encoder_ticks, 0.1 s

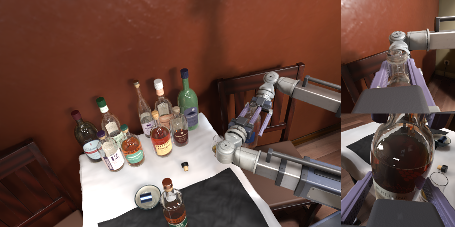R joints -24 116 146 64 -97 -94, 544 280 174, -48 76 -44, 85 53 0, 80. L joints 39 35 44 90 -97 -90, 549 270 281, 53 -85 1, -85 -53 1, 30. Torso joints 540. Camera 11 748 922, 71 -20 -67, -38 -92 -13
1777,116,146,2771,941,979,80,2491,35,44,3076,947,1028,30,540

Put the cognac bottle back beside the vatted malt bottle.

1776,116,146,2767,942,979,80,2491,34,43,3077,947,1027,0,568
